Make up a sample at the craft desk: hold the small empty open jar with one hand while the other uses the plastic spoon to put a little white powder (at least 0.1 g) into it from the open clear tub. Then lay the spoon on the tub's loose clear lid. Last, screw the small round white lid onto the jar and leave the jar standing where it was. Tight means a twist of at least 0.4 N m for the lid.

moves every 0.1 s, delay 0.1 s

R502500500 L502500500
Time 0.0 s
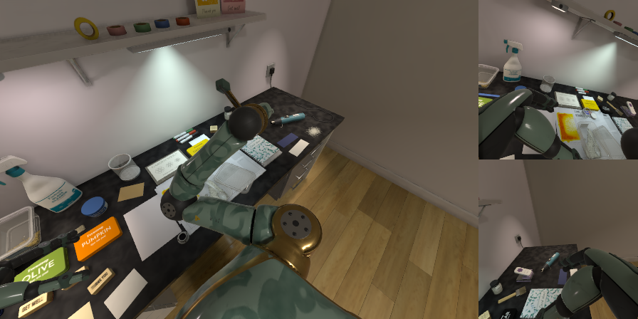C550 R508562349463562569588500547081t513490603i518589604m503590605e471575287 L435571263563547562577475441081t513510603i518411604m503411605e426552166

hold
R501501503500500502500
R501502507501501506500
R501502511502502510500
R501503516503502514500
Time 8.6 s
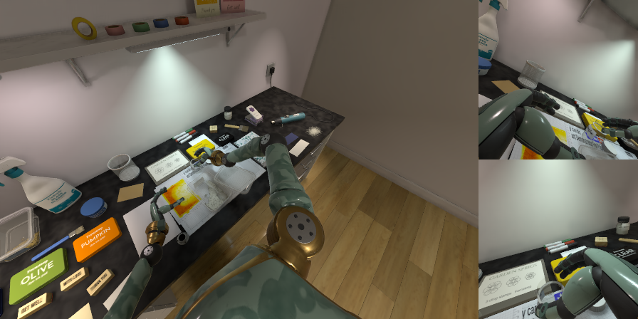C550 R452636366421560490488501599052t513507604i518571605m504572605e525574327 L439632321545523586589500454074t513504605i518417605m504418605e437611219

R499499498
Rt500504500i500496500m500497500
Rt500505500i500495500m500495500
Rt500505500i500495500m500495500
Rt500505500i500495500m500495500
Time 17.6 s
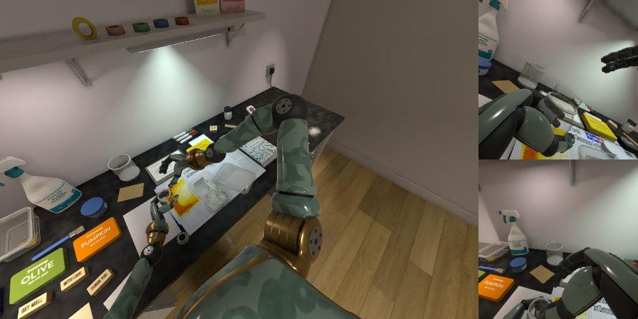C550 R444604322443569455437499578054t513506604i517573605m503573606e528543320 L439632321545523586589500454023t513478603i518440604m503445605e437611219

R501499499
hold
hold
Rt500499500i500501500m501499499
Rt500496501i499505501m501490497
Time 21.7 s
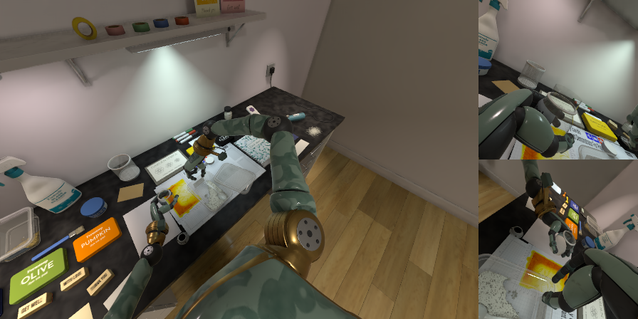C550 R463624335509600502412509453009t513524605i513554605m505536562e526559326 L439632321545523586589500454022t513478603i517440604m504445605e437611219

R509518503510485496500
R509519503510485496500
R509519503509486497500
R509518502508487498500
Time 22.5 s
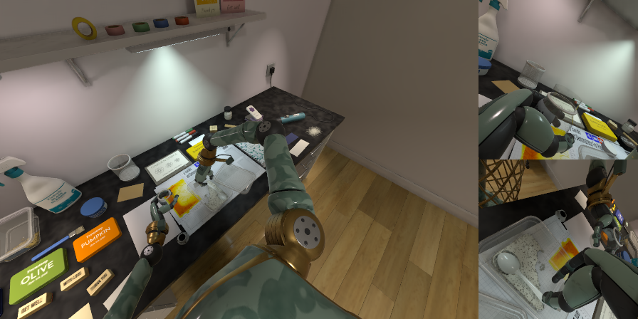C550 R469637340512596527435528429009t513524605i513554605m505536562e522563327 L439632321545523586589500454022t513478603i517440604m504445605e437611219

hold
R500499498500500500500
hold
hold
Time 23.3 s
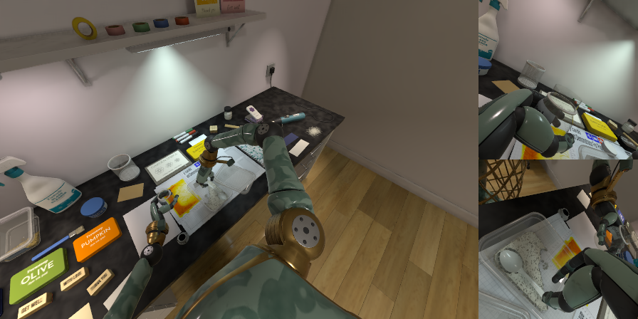C550 R470641340510596526435526428009t513524605i513554605m505536562e521565327 L439632321545523586589499454022t513478603i517440604m504445605e437611219

R502516500
R501512499
R501509498500500501500
R501507497500499501500
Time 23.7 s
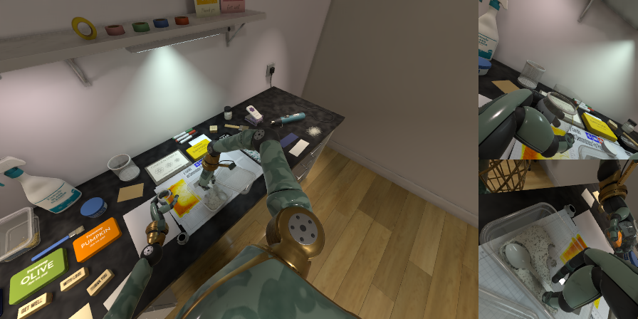C550 R470648341508597524436524427009t513524605i513554605m505536562e520570327 L439632321545523586589500454022t513478603i517440604m504445605e437611219

R500504497497497503500
R499502497493494505500
R500501496491492506500
R499499496491492507500
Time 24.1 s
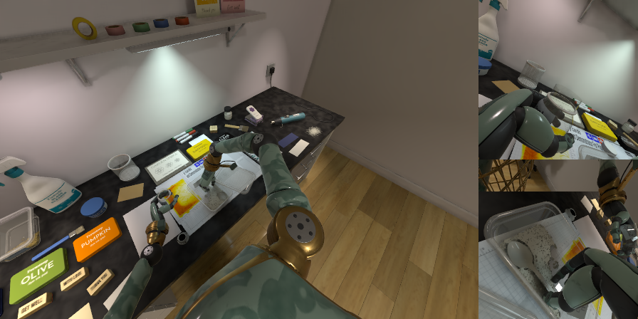C550 R470650340502598518440515422009t513524605i513554605m505536562e520573327 L439632321545523586589500454022t513478603i517440604m504445605e437611219

R499498496491492507500
R499499496492493506500
R499499496495496504500
hold
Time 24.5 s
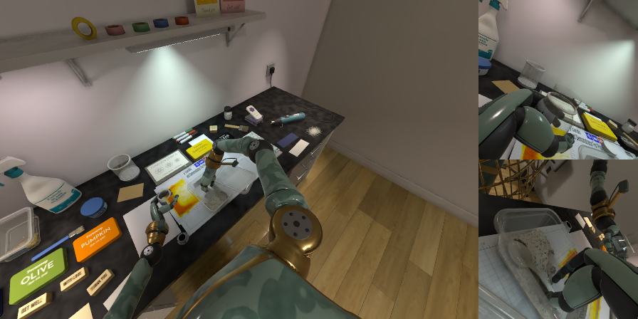C550 R468650339491599504448499415009t513524605i513554605m505536562e517579326 L439632321545523586589499454022t513478603i517440604m504445605e437611219

R501499497
Rt500505500i500496500
Ri500495500
Rt500506500i500495500
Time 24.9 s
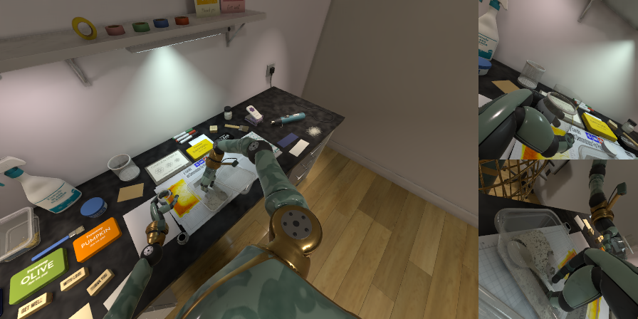C550 R468650339490599504448498414006t513526605i513553606m505536562e517580326 L439632321545523586589500454022t513478603i517440604m504445605e437611219

Rt500506500i500494500
Rt500505500i501495500
Rt500506500i501494500
Rt500506498i501494498
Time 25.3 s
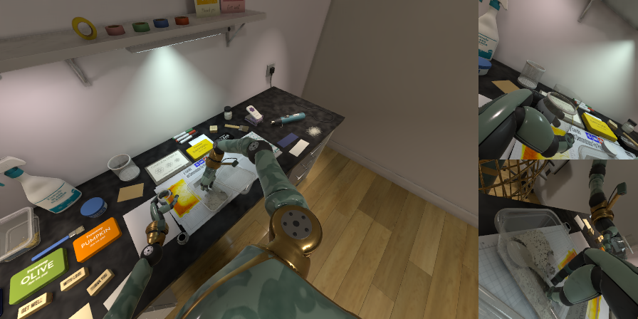C550 R468650339490599504448498414000t513531605i513549606m505536562e517580326 L439632321545523586589500454022t513478603i517440604m504445605e437611219

Rt500508497i501491497m500500498
Rt500509497i501491497m500500497
hold
R501498497m500500497
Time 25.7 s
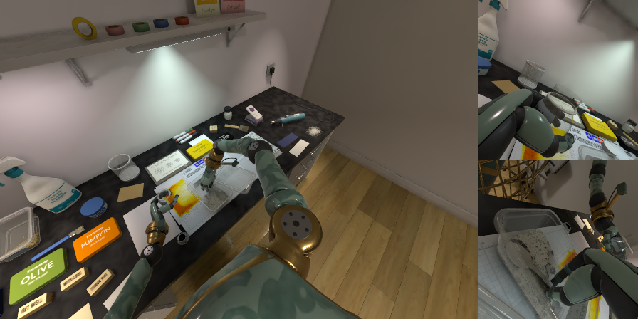C550 R468650339490599504448498414000t512531605i513548606m505536560e517580326 L439632321545523586589499454022t513478603i517440604m504445605e437611219

R501495497
R500491496501500501500
R499487495504500504500m500501498
R498484493507500507500
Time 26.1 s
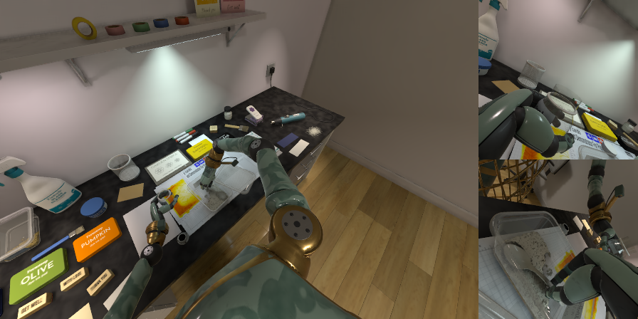C550 R468647338489599505448499414000t512532605i513548606m505536558e518578326 L439632321545523586589499454022t513478603i517440604m504445605e437611219

R498484491508500509500
R498485491507500509500
R498490494505499506500
hold
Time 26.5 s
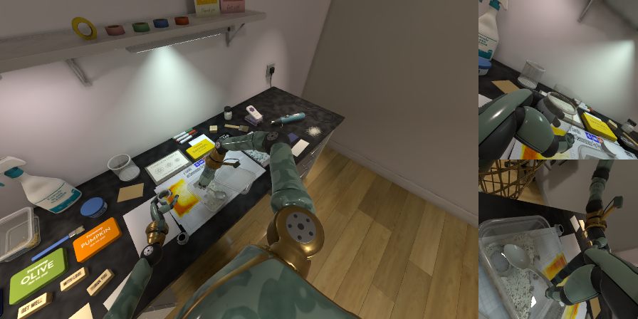C550 R466641336477596516448501414000t512532605i513548606m505537556e528573328 L439632321545523586589500454022t513478603i517440604m504445605e437611219

R500500498500500500500
hold
hold
R501499498
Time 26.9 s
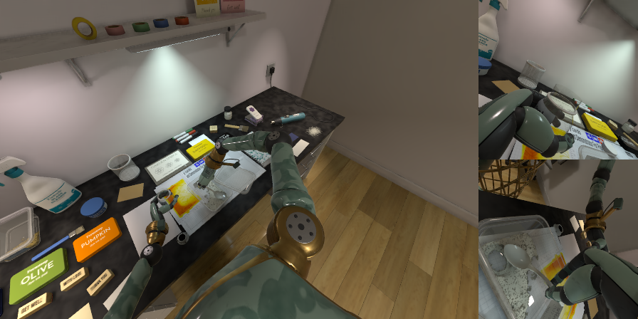C550 R466641336476596516449501414000t512532605i513548606m505537556e529572327 L439632321545523586589499454022t513478603i517440604m504445605e437611219

hold
R501499498
R501499498
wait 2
R499497499501504507500
R498494500503507513500
R499493501503508515500
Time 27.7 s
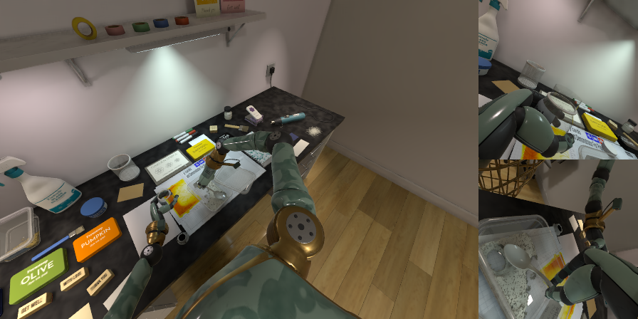C550 R466640336472595517447500415000t512532605i513548606m505537556e531573327 L439632321545523586589499454022t513478603i517440604m504445605e437611219

R497493501503509516500
R495495502504508517500
R494496503506506516500
R494499504507504513500
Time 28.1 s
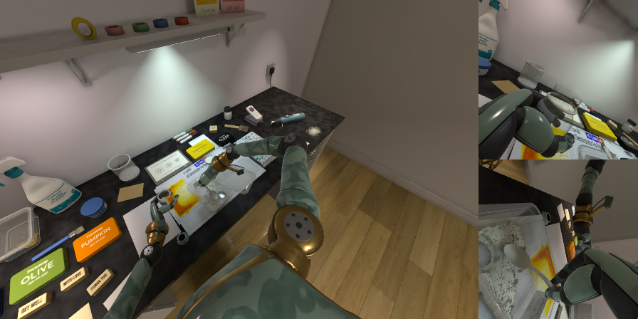C550 R463638338453585526438489422000t512532605i513548606m505537556e539575326 L439632321545523586589500454022t513478603i517440604m504445605e437611219

R495503504508501510500
R500506500505500506500 Lt501488498m500510496
R505507494
R509504491500500500500
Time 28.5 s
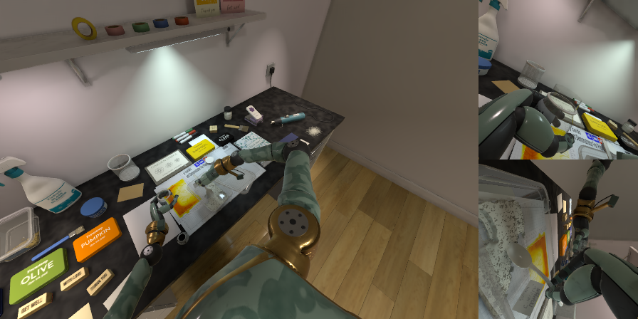C550 R461639340442574535437487423000t512532605i513548606m505537556e542579325 L439632321545523586589499454023t513478603i517440604m504445605e437611219

R510501489500500499500
R510500489499500499500
R510500490
R510500490499500499500
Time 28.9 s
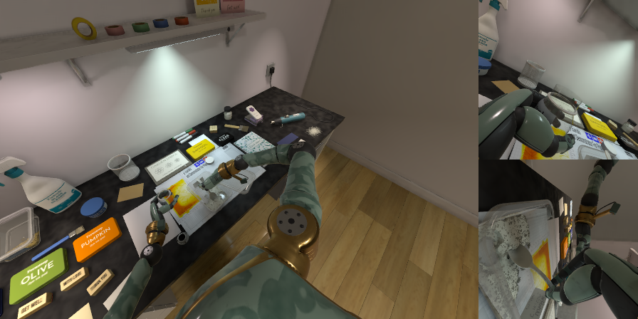C550 R465640336443574535437487424000t512532605i513548606m505537556e546578324 L439632321545523586589500454023t513479603i517441604m504446605e437611219

R509500490499500498500
R506502493497499495500
R503504496494499493500
R499506499491500491500
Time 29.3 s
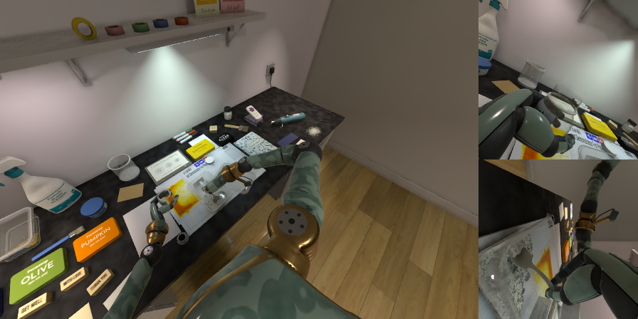C550 R469641333445577532437487424000t512532605i513548606m505537556e548577323 L439632321545523586589500454023t513479603i517441604m504446605e437611219

R497506501490500489500
R496506503491500489500
R496506503491500489500
R496506502491500489500e477505505
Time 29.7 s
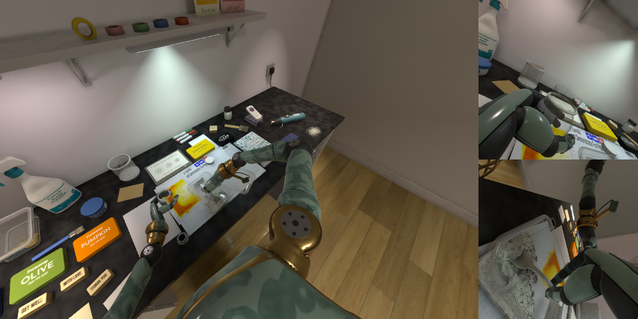C550 R468644333458588521435487425000t512532605i513548606m505537556e542577325 L439632321545523586589499454023t513479603i517441604m504446605e437611219

R496505501491501489500
R497503500491501489500
R498499500491500490500
R498495500491500490500
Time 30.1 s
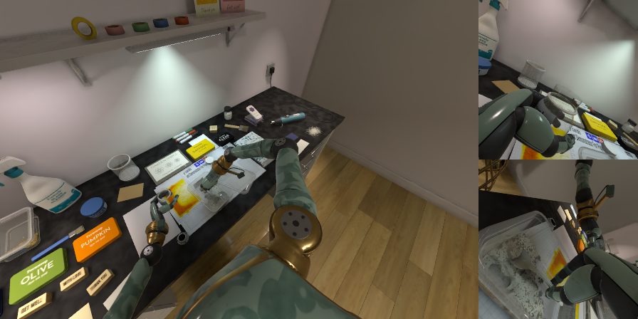C550 R467647334474596508432488428000t512532605i513548606m505537556e533578327 L439632321545523586589499454023t513479603i517441604m504446605e437611219

R498491500492500491500
R498483500495500494500
R499476500
R499476499
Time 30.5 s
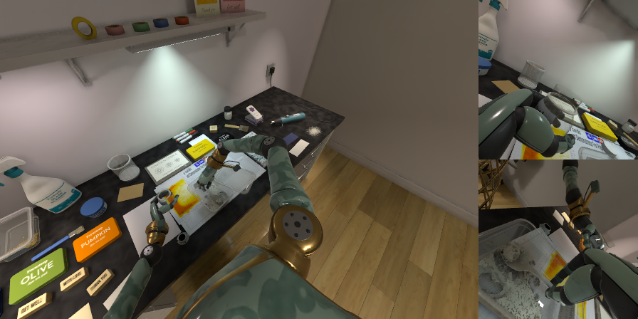C550 R467643335487599497431488429000t512532605i513548606m505537556e526576327 L439632321545523586589499454023t513479603i517441604m504446605e437611219

R499480499
R500488499
hold
hold
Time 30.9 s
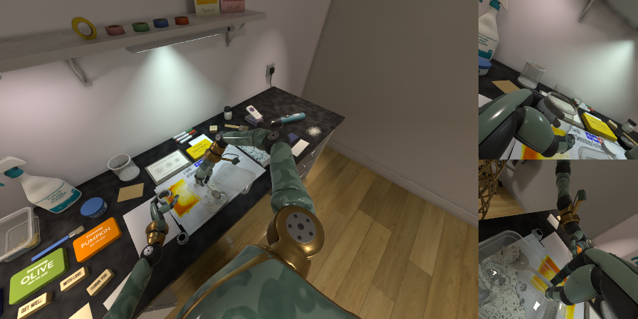C550 R466634335487599497431488429000t512532605i513548606m505537556e528572328 L439632321545523586589500454023t513479603i517441604m504446605e437611219

hold
hold
hold
hold
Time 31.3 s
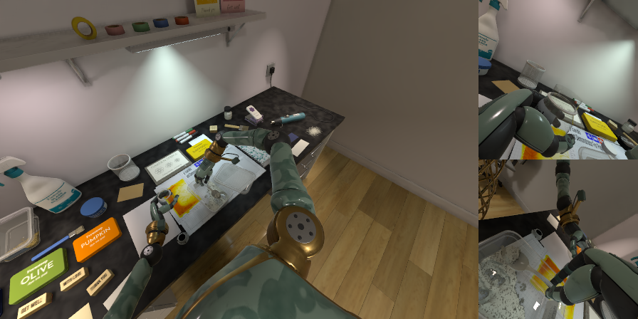C550 R466634335487599496431488429000t512532605i513548606m505537556e528572327 L439632321545523586589499454023t513479603i517441604m504446605e437611219

hold
R494492499500502499500
R487485499500505499500
R482479499500508498500
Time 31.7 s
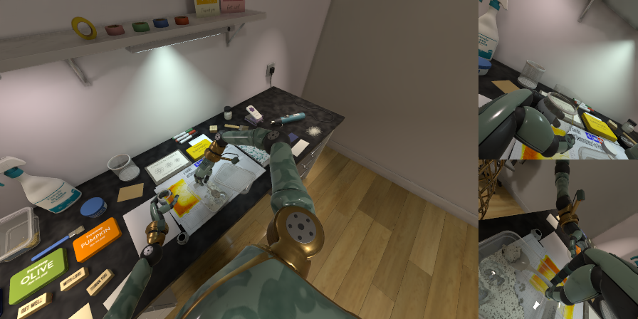C550 R465633336487599497430489430000t512532605i513548606m505537556e527572327 L439632321545523586589500454023t513479603i517441604m504446605e437611219

R479476499499509497500
R478475499499509497500
R478475500500509498500
R478476500500509498500
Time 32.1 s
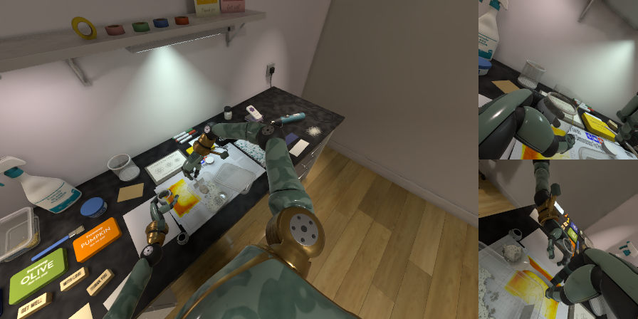C550 R456624336491600497421491439000t512532605i513548606m505537556e522567327 L439632321545523586589499454023t513479603i517441604m504446605e437611219

R477477499500509499500
R474481499501510500500
R472485498502511501500
R470490498504511502500
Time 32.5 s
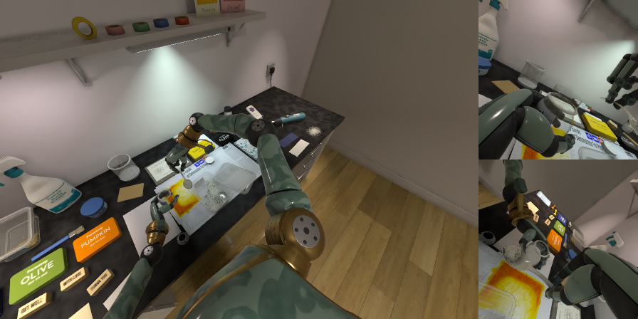C550 R446614337493600499413493451000t512532605i513548606m505537556e515561325 L439632321545523586589500454023t513479603i517441604m504446605e437611219

R469493498505511503500
R471494496506510504500
R474493495507508505500t502508498
R483492493510501507500
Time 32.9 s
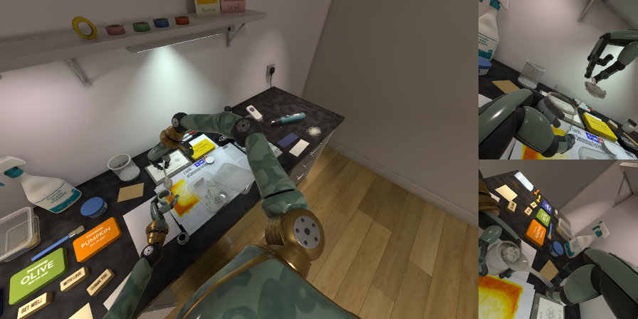C550 R432611337490599507406493465000t512532605i513548606m505537556e507558322 L439632321545523586589499454023t513479603i517441604m504446605e438611219

R492492491513495509500
R498492490514492509500
R500492490514492509500
R500493490513492509500
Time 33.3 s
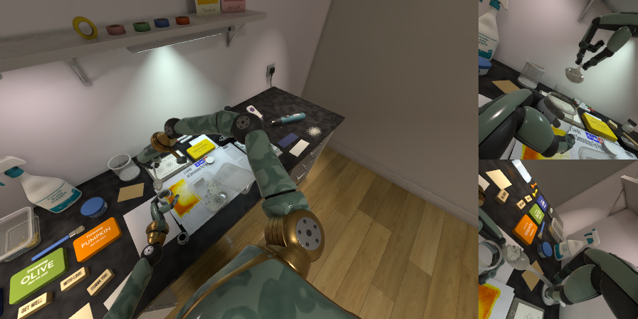C550 R426607335478595523409488460000t512532605i513548606m505537556e508554322 L439632321545523586589500454023t513479603i517441604m504446605e438611219

R500493489513491509500
R501494489513491510500
R502495489512491510500
R503495489512491510500
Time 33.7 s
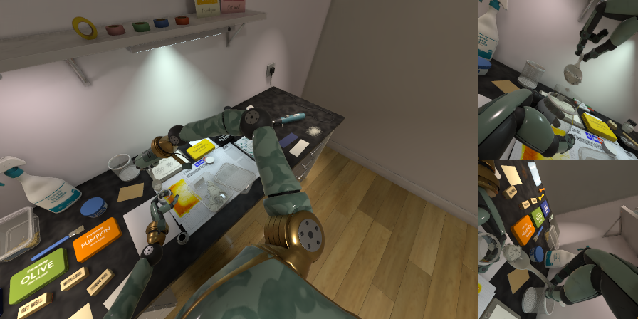C550 R426604332460584537417485446000t512532605i513548606m505537556e512552322 L439632321545523586589500454023t513479603i517441604m504446605e438611219

R504496489512492511500
R504497488511492512500
R505497488510491512500
R506498489510491512500
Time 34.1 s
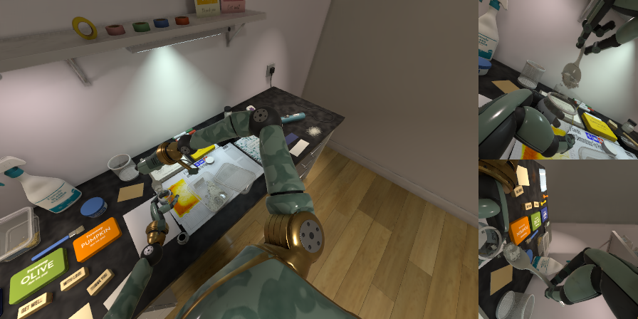C550 R426602328442569544428482433000t512532605i513548606m505537556e517552323 L439632321545523586589500454023t513479603i517441604m504446605e437611219

R507498489510491512500
R507498489510491512500e514525505
R508497489509492513500e513521504
R508498488508492513500e509514502
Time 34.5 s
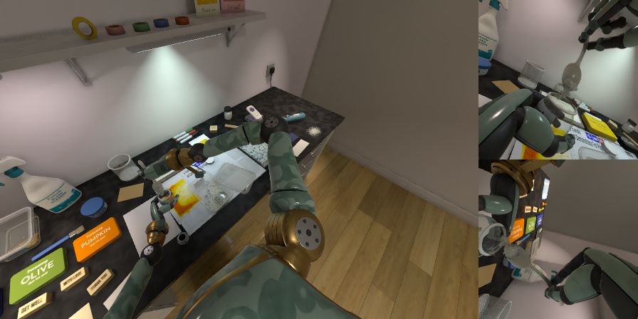C550 R428601325425550544442481421000t512532605i513548606m505537556e524561327 L439632321545523586589500454023t513479603i517441604m504446605e437611219

R509499488508491513500
R509499489508491513500
R508500490507492512500
R505500493505495508500
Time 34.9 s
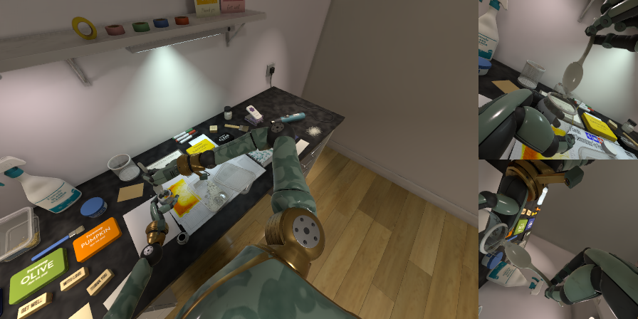C550 R431599321412528538456480412000t512532605i513548606m505537556e529565327 L439632321545523586589499454023t513479603i517441604m504446605e437611219

hold
hold
hold
hold
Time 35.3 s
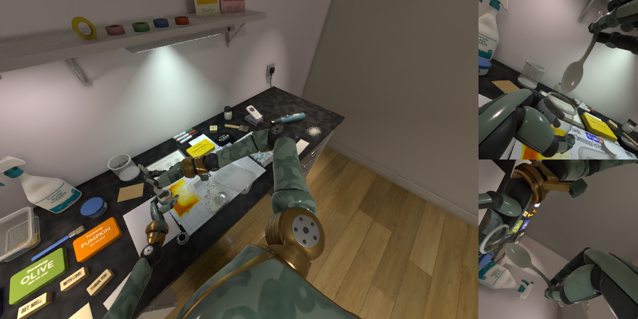C550 R432599320408520535462481410000t512532605i513548606m505537556e529566327 L439632321545523586589500454023t513479603i517441604m504446605e437611219

hold
R500500498
hold
hold
